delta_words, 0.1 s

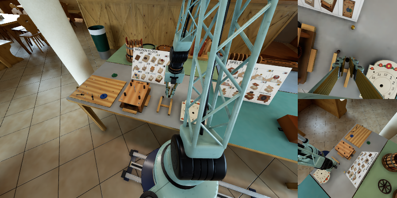R 168 608 549, 1 100 1, 99 -1 -16, 16. Base. Head -30 50. Camera 671, 0 77 64, 100 0 0

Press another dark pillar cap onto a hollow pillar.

R left 41 up 23 near 26 tipnear 1 close 8
